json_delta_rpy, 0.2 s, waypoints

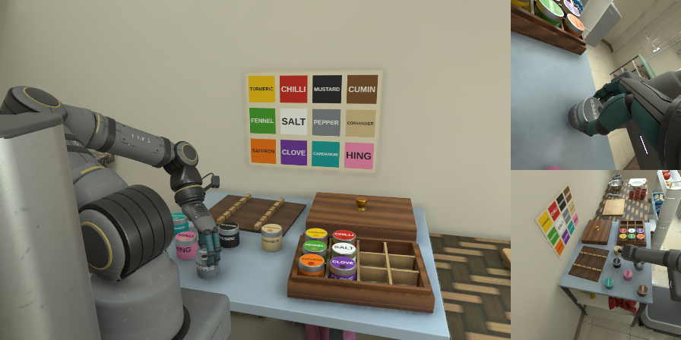R 333 11 48, 0 0 -100, -71 -70 0, 45, tips 13 10 104, 18 67 105, 3 67 105. Base. Camera -365 -323 478, 91 29 -30, 29 -95 -3

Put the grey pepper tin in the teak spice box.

{"arm": {"position": {"x": 0.0, "y": 0.0, "z": 10.0}, "rotation": {"roll": -0.1, "pitch": -0.1, "yaw": 0.1}, "grip": 0.37, "thumb": {"thumb_x": 1.1, "thumb_y": 12.7, "thumb_z": -0.9}, "index": {"index_x": -0.1, "index_y": -8.2, "index_z": -0.6}, "middle": {"middle_x": 0.5, "middle_y": -6.1, "middle_z": -0.8}}, "base": {"forward": 0.9, "left": 0.0, "turn_left": 0.0}}
